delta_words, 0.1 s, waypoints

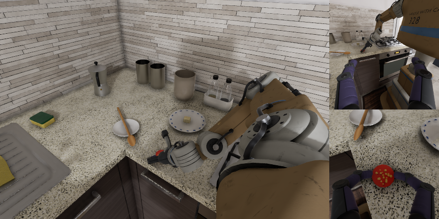R -12 554 473, -33 71 63, 89 0 46, 43, tips 0 -32 131, 0 28 130. L -309 355 37, 88 13 46, 47 -7 -88, 126, tips 0 75 146, 0 -74 147. Camera 566, 0 58 82, 100 0 0

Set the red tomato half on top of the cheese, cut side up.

R right 12 up 42 away 16 cw 1 close 15t500502500i500496499 L right 0 tipaway 0
